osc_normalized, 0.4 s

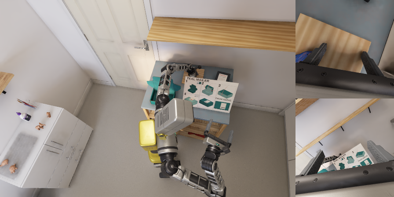R 352 -62 588, 50 86 -7, 81 -50 -31, 110. L 408 626 32, 46 -9 -88, -19 -98 0, 89. Base. Camera 98 -336 1506, -12 48 -87, 98 -6 -17

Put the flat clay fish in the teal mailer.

[0.000, 0.000, 0.000, 0.000, 0.000, 0.000, -1.00, -0.081, 0.023, 0.281, -0.047, -0.144, -0.027, -0.62, 0.000, 0.000, 0.000]
